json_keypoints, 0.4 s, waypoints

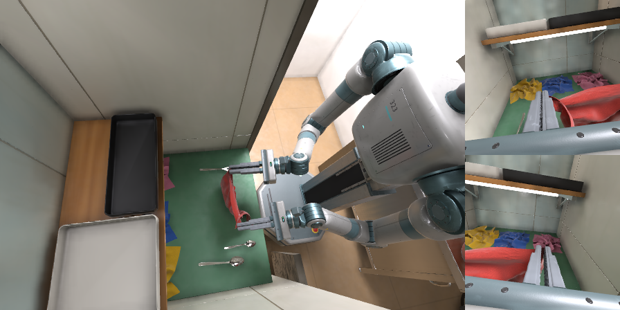R 557 -36 1002, 96 -10 -26, -10 -99 0, 8. L 555 183 1002, 96 0 -27, 0 -100 0, 2. Base. Camera 696 257 1850, -16 -38 -91, -98 13 12
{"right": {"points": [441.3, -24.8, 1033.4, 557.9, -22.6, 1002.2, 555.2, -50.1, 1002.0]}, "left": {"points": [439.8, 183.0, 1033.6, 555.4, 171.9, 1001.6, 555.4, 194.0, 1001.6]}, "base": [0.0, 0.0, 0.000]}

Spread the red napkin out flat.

{"right": {"points": [473.6, -20.1, 1015.2, 586.1, -22.8, 971.7, 582.7, -48.0, 971.8]}, "left": {"points": [471.8, 183.7, 1014.4, 583.7, 174.1, 971.0, 583.6, 194.1, 971.1]}}
